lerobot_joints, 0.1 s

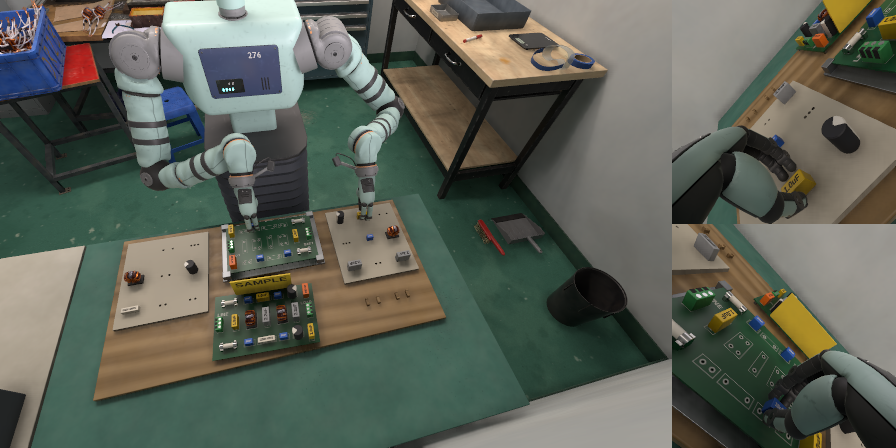R joints 24 15 -52 124 40 -135 111, 354 -40 59, 4 -1 -100, 100 -8 4, 8, tips 13 29 105, 20 48 105, 5 50 105. L joints -1 46 -15 133 49 -92 66, 363 274 48, 0 0 -100, -100 1 0, 21, tips 12 -23 104, 20 -56 105, 6 -56 105. Torso joints 312. Base. Camera 897 32 757, -57 17 -80, 23 97 5
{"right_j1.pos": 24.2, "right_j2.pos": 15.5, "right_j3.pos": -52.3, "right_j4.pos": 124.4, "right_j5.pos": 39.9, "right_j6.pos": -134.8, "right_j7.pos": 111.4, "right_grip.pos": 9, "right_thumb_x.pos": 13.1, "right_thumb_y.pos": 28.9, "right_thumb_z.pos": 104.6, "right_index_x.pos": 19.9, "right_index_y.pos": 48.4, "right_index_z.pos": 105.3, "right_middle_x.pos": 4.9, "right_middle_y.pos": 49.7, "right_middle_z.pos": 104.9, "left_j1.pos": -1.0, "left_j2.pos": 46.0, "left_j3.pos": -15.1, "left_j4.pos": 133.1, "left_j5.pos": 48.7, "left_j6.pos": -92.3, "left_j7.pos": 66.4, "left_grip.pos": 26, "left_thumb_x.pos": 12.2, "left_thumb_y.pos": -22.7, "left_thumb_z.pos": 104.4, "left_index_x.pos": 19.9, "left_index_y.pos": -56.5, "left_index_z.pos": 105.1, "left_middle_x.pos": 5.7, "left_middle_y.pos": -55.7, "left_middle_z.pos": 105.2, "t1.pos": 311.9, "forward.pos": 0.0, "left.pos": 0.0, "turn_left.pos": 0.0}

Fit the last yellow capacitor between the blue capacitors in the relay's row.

{"right_j1.pos": 24.2, "right_j2.pos": 15.9, "right_j3.pos": -52.8, "right_j4.pos": 124.1, "right_j5.pos": 39.4, "right_j6.pos": -133.8, "right_j7.pos": 111.4, "right_grip.pos": 0, "right_thumb_x.pos": 14.8, "right_thumb_y.pos": 40.1, "right_thumb_z.pos": 101.2, "right_index_x.pos": 19.2, "right_index_y.pos": 42.1, "right_index_z.pos": 103.6, "right_middle_x.pos": 4.6, "right_middle_y.pos": 45.2, "right_middle_z.pos": 103.0, "left_j1.pos": -1.4, "left_j2.pos": 45.7, "left_j3.pos": -15.6, "left_j4.pos": 132.4, "left_j5.pos": 47.5, "left_j6.pos": -91.1, "left_j7.pos": 65.8, "left_grip.pos": 15, "left_thumb_x.pos": 13.1, "left_thumb_y.pos": -27.3, "left_thumb_z.pos": 104.4, "left_index_x.pos": 19.9, "left_index_y.pos": -52.8, "left_index_z.pos": 105.1, "left_middle_x.pos": 5.7, "left_middle_y.pos": -51.2, "left_middle_z.pos": 105.2, "t1.pos": 311.9, "forward.pos": 0.0, "left.pos": -0.1, "turn_left.pos": 0.0}
